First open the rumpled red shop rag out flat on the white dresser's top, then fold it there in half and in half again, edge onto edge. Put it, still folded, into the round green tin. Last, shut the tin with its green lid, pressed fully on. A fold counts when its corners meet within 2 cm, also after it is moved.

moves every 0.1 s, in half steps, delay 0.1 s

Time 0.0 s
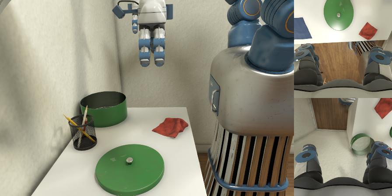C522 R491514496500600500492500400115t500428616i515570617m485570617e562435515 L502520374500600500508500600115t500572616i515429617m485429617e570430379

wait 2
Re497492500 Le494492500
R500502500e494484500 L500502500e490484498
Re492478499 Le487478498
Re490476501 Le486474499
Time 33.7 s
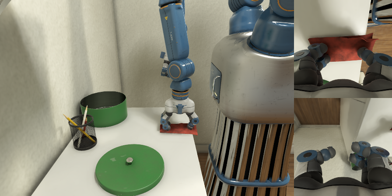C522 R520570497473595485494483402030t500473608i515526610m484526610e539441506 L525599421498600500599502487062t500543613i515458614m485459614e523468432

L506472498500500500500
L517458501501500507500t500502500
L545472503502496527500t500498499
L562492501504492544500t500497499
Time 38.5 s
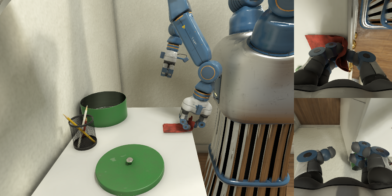C522 R520570497473595485494483402030t500473608i515526610m484526610e539441506 L535599420472596502596528492000t500508609i516491612m485491612e525478444

Lt500500498
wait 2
Lt500497498i499501499m500502499
Lt500495497i499503498m500503498
Lt500494495i499504497m500504496
Lt500494496m500504497
hold
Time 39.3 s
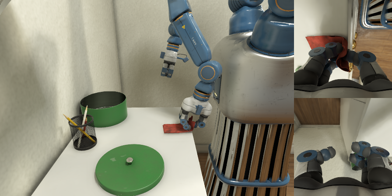C522 R520570497473595485494483402030t500473608i515526610m484526610e539441506 L535599420472596502596528492000t500508608i516491612m484493611e525478444

hold
L490486501498498480500
L479472503497498460500
L470468502497500452500
L466472501496500450500
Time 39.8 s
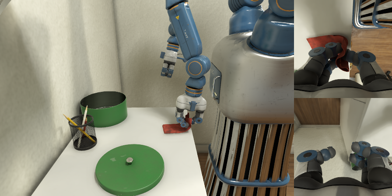C522 R520570497473595485494483402030t500473608i515526610m484526610e539441506 L532596421491600501599509493000t500508608i516491612m484493611e524469438

L460480500496500450500
L456488499496500450500
L456500499497500454500
L463512500498500459500
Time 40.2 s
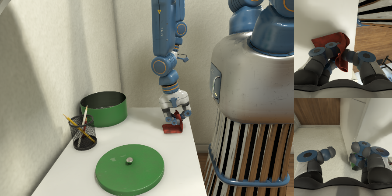C522 R520570497473595485494483402030t500473608i515526610m484526610e539441506 L523592421528596498596472493000t500508608i516491612m484493611e521463413

L470516502498500464500
L476514503498500470500
L486508502498500483500
hold
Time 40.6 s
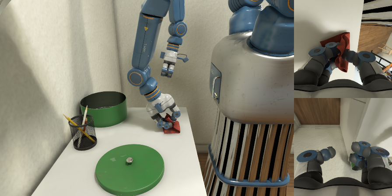C522 R520570497473595485494483402030t500473608i515526610m484526610e539441506 L516595422551586496586449494000t500508608i516491612m484493611e517478406

hold
hold
hold
L500500494500488500500
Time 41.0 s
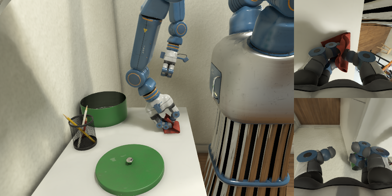C522 R520570497473595485494483402030t500473608i515526610m484526610e539441506 L516595422551586496585449494000t500508608i516491612m484493611e517479406

L501498492500478500500
L502498493500484500500
hold
hold
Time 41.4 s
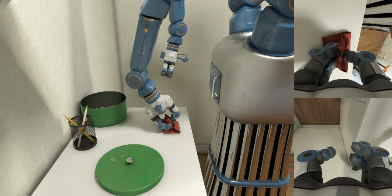C522 R520570497473595485494483402030t500473608i515526610m484526610e539441506 L516595420552586501586448503000t500508608i516491612m484493611e517479403

hold
hold
hold
hold
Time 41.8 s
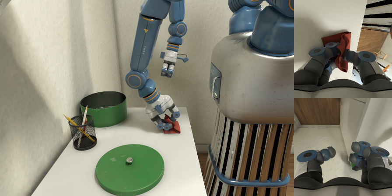C522 R520570497473595485494483402030t500473608i515526610m484526610e539441506 L516595421552586501586448503000t500508608i516491612m484493611e517479403

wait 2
L504498499t500497497i500503498m501503497
Lt500503498i500497498m501497498
L504496499t500510499i500490500m501490498
L506496500t500512500i499489499m501490498
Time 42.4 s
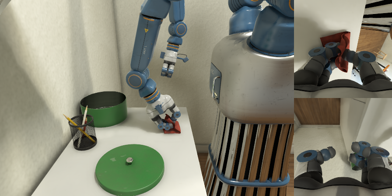C522 R520570497473595485494483402030t500473608i515526610m484526610e539441506 L517595420552586501586448503000t500509608i516491611m484492611e517479403

Lt500511501i499491499m500489500
L503498500
L506496500
L503492500m500498500
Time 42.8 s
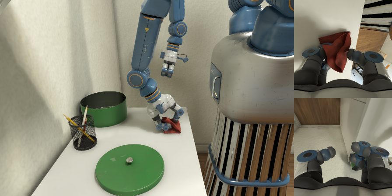C522 R520570497473595485494483402030t500473608i515526610m484526610e539441506 L518595420552586501586448503015t500520608i515482610m485482609e517478403

L494476500501500504500
L489460499501500510500
L486454499500506527500
L486454499500512543500
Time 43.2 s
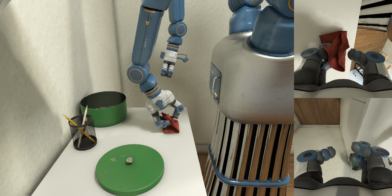C522 R520570497473595485494483402030t500473608i515526610m484526610e539441506 L517590420548588502588452503018t500521608i515480609m484481609e519472402

L492462499501514547500
L496474501500514543500
L498486501500508524500
L498494501499502508500
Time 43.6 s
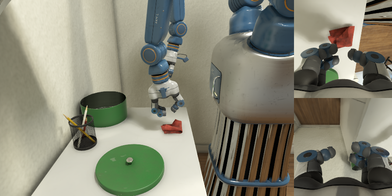C522 R520570497473595485494483402030t500473608i515526610m484526610e539441506 L515582420517598499598483493018t500521608i515480609m484481609e524454408

hold
hold
L494520508500492482500t500503500i500497500m500497500
L489538518499484466500t500508500i500492500m500491500
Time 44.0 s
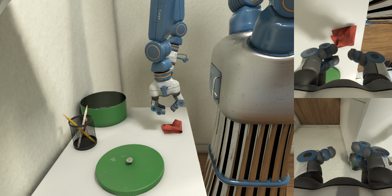C522 R520570497473595485494483402030t500473608i515526610m484526610e539441506 L514581420514599499599486492018t500521608i515480609m484481609e525453410

L486544518501484467500t500513500i500487500m500487500
L491542514500488476500t500514501i500486501m500486501
L499538508501494486500t500510500
L505532503
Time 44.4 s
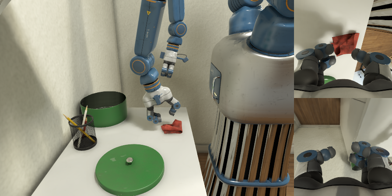C522 R520570497473595485494483402030t500473608i515526610m484526610e539441506 L512589424534594501594466502034t500529608i515473609m484473609e519469406

L511524501
L517514501t500501500
L520506501
L521500500
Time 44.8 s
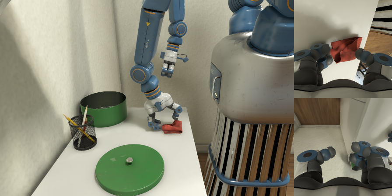C522 R520570497473595485494483402030t500473608i515526610m484526610e539441506 L514596424538593502592462503049t500537608i515465610m484465610e518474406

L521498500
L520498501
L520500501
L520500501
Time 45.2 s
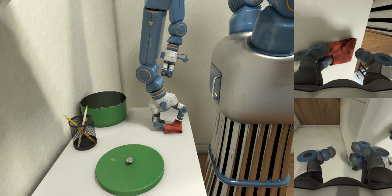C522 R520570497473595485494483402030t500473608i515526610m484526610e539441506 L518596425538593502593462503049t500537608i515465610m484465610e518473407

hold
L504498502
hold
hold
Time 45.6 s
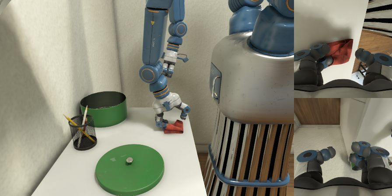C522 R520570497473595485494483402030t500473608i515526610m484526610e539441506 L521596425537593502593462503049t500537608i515465610m484465610e518472407

L501500502483502502500
L500500503466506503500
L500504506467506502500
L500508503479504503500
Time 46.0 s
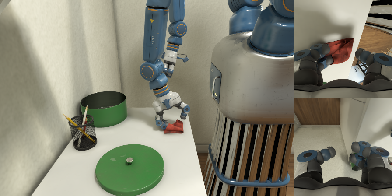C522 R520570497473595485494483402030t500473608i515526610m484526610e539441506 L521596425536592486593465506049t500537608i515465610m484465610e519471418

L500508497
L503504497
L518502490499500498500
L533502479i501498501
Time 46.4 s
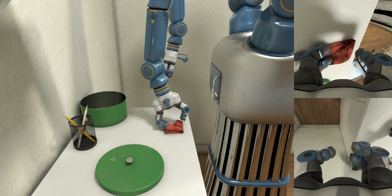C522 R520570497473595485494483402030t500473608i515526610m484526610e539441506 L521597425534592480594467508049t500537608i515466610m484465610e520472426

L539502474
L543502473i501498501
L543502473
L541502474i500498501
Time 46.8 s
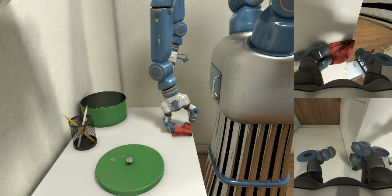C522 R520570497473595485494483402030t500473608i515526610m484526610e539441506 L529597420534592480594467508049t500537608i515465610m484465610e520471426

L541502474
L541502474i500497501
L540504476
L535504480
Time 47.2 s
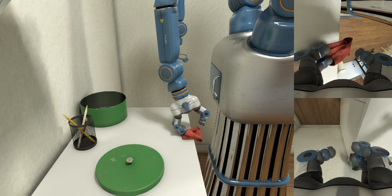C522 R520570497473595485494483402030t500473608i515526610m484526610e539441506 L538597414534592480594467508050t500537608i515465610m484465610e521470426

L523502487
hold
hold
hold
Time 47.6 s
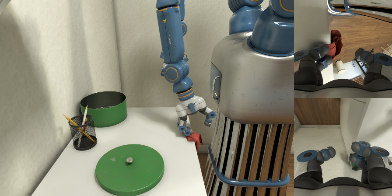C522 R520570497473595485494483402030t500473608i515526610m484526610e539441506 L541597412534592479594467508050t500537608i515464610m484465610e521470426

Li501499501
hold
hold
hold
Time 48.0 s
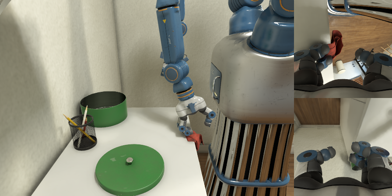C522 R520570497473595485494483402030t500473608i515526610m484526610e539441506 L541597412534592479594467508050t500537608i515464610m484465610e521470426

L504504499
hold
hold
hold
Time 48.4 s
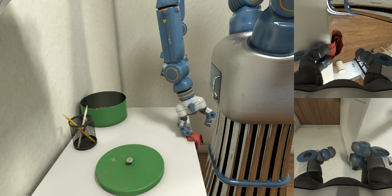C522 R520570497473595485494483402030t500473608i515526610m484526610e539441506 L541597412534592479594467508050t500537608i515464610m484465610e521470426

hold
hold
hold
hold
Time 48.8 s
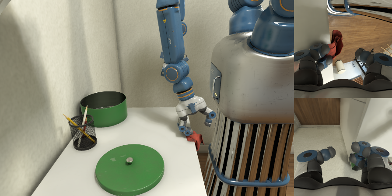C522 R520570497473595485494483402030t500473608i515526610m484526610e539441506 L541597412534592479594467508050t500537608i515464610m484465610e521470426

hold
L504504505497484497500
L506502510496468498500
L508502512495464497500
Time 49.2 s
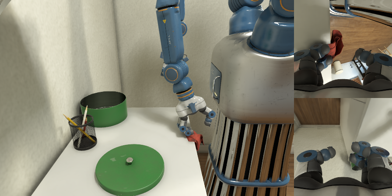C522 R520570497473595485494483402030t500473608i515526610m484526610e539441506 L541597413536591481593467516050t500537608i515465610m484465610e520470425

L506502510495464497500
L505502512495462497500
L505504512496462495500i500499502
L504502510496462495500
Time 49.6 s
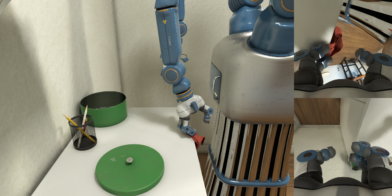C522 R520570497473595485494483402030t500473608i515526610m484526610e539441506 L542597416541590488584467543050t500537608i516465610m484465610e520470421

L504502510496466495500
L502504506499480496500i500498501
L503504503500492497500
hold
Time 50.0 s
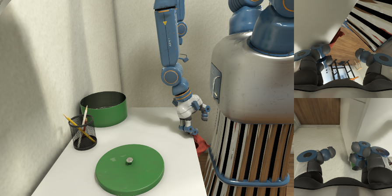C522 R520570497473595485494483402030t500473608i515526610m484526610e539441506 L542597417544589494574467559049t500537608i515466610m484465610e519471417

hold
Li501497501
hold
hold
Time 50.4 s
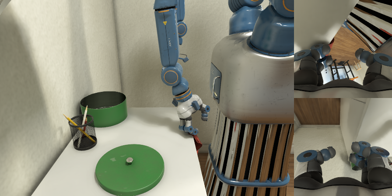C522 R520570497473595485494483402030t500473608i515526610m484526610e539441506 L542597417544589494574467559049t500537608i515466610m484465610e519471417

hold
Li501496501
hold
Li502496501
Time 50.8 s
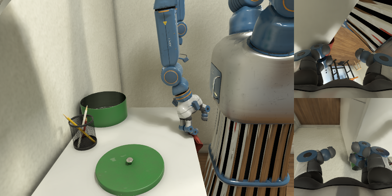C522 R520570497473595485494483402030t500473608i515526610m484526610e539441506 L543597417544589494574467559049t500537608i515465610m484465610e519471417

hold
hold
hold
hold
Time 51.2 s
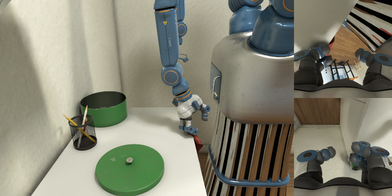C522 R520570497473595485494483402030t500473608i515526610m484526610e539441506 L543596417544589494574467559049t500537608i515465610m484465610e519471417

hold
hold
Li502496501
hold
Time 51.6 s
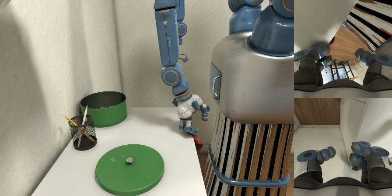C522 R520570497473595485494483402030t500473608i515526610m484526610e539441506 L543596417544589494574467559049t500537608i515465610m484465610e519471417

hold
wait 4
L497504500503518500500i502496501
L494504500506534500500
L493504504507540502500
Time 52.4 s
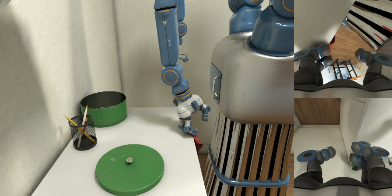C522 R520570497473595485494483402030t500473608i515526610m484526610e539441506 L542597417543590491579467552050t500537608i515465610m484465610e519471418

L490504506508542503500
L488504508508542503500
L485506508511540504500
L480506510517538504500
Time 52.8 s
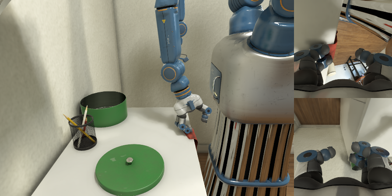C522 R520570497473595485494483402030t500473608i515526610m484526610e539441506 L540597418537592484592468524050t500537608i515464610m484465610e520470425

L471508512525534504500
L461510513529526506500i503497502
L450508512528518507500
L443508510518510505500e493508437
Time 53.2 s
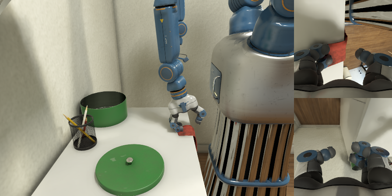C522 R520570497473595485494483402030t500473608i515526610m484526610e539441506 L533598421529595493596471497049t500537608i516465610m485465610e520469420

L440506507507504505500e495512461
L444506506502502506500
L451506505501500504500i500496501
L470504502m500498500
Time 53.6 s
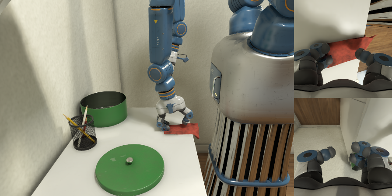C522 R520570497473595485494483402030t500473608i515526610m484526610e539441506 L521598423524597498597475492049t500537608i517465610m485465610e519470411

hold
hold
Li499496502m499498501
L500500500500500500500
L503484500500500503500
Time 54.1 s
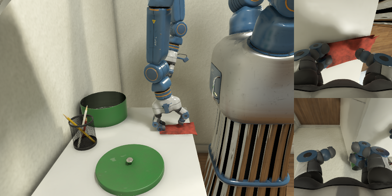C522 R520570497473595485494483402030t500473608i515526610m484526610e539441506 L518598423524597498597476492050t500537608i516464610m485464610e519471411

L507468499501500507500
L524466497501500523500i499500499m500501500
L544474496502500536500i499502498
L546482497503500534500i500503498
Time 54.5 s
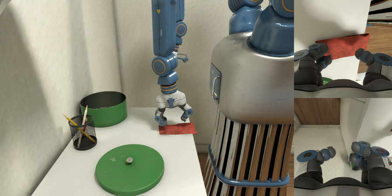C522 R520570496473595485494483402030t500473608i515526610m484526610e539441506 L522593422511599499599489492052t500537608i515462611m484464610e521463415

L536488495502500527500
L517494495500500516500
Li500501500
hold
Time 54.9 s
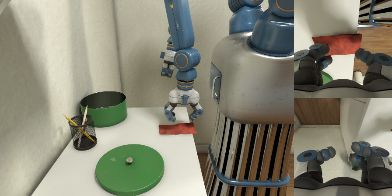C522 R520570497473595485494483402030t500473608i515526610m484526610e539441506 L528590421495600500600505492050t500537608i515464610m484464610e526460434

hold
hold
hold
L530508501503500521500t500506504i500494504m500494504
L552516499504500544500
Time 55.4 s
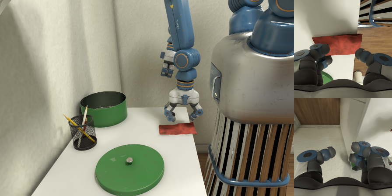C522 R520570497473595485494483402030t500473608i515526610m484526610e539441506 L528591422492600501599508492050t500537609i515464610m484464610e526460434

L551526495504500553500
L537540494502500551500
L517548493501500544500
L500546497501500534500
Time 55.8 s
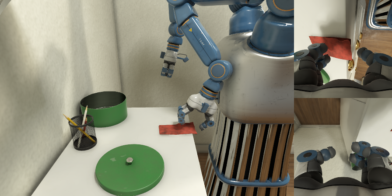C522 R520570497473595485494483402030t500473608i515526610m484526610e539441506 L539598421457590503590543493061t500542612i515459614m484459614e531485455

L484528500502500520500
L473508502
L480500502
L494500500500500500500
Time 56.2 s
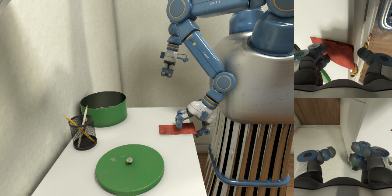C522 R520570497473595485494483402030t500473608i515526610m484526610e539441506 L534603421446584504584554493061t500543612i515459614m484459614e532498457

hold
hold
L498492501500500494500t500497498i500503498m501502498
L496486501498500489500t500495497i500505497m501504497
